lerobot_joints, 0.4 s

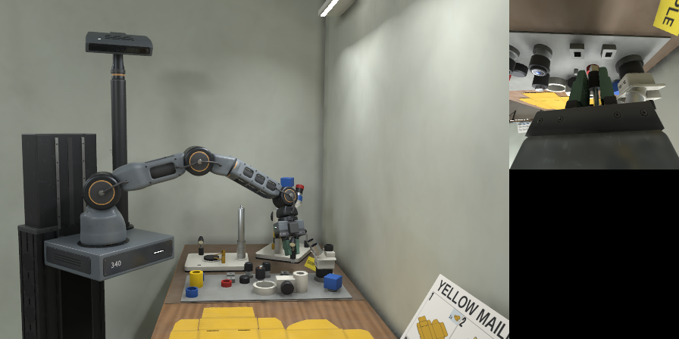R joints -51 67 53 -23 61 -82, 501 435 889, 28 -20 -94, 59 81 1, 19. Torso joints 546. Base. Camera 1277 -910 1306, -57 82 -9, 82 57 1
{"j1.pos": -50.6, "j2.pos": 66.7, "j3.pos": 53.2, "j4.pos": -23.3, "j5.pos": 60.7, "j6.pos": -81.6, "grip.pos": 20, "t1.pos": 546.3, "forward.pos": 0.0, "left.pos": 0.0, "turn_left.pos": 0.0}

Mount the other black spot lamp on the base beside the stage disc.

{"j1.pos": -52.2, "j2.pos": 57.6, "j3.pos": 65.4, "j4.pos": -17.4, "j5.pos": 69.7, "j6.pos": -47.3, "grip.pos": 0, "t1.pos": 546.3, "forward.pos": 0.0, "left.pos": 0.0, "turn_left.pos": 0.0}
